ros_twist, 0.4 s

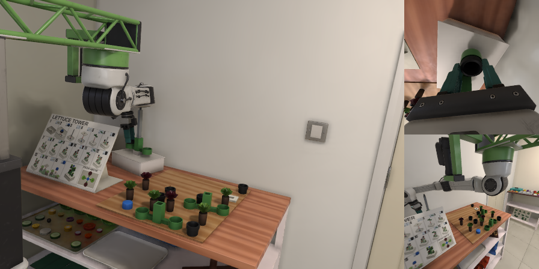R 898 325 139, 4 -17 -98, 97 26 0, 44. Base. Camera -458 -707 570, 89 40 -21, 43 -90 10

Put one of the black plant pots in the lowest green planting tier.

twist: {linear: {x: 0.001, y: -0.001, z: 0.001}, angular: {x: 0.00, y: 0.00, z: 0.00}}
gripper: {position: 0.056}
cmd_vel: {linear: {x: 0.000, y: 0.000}, angular: {z: 0.000}}
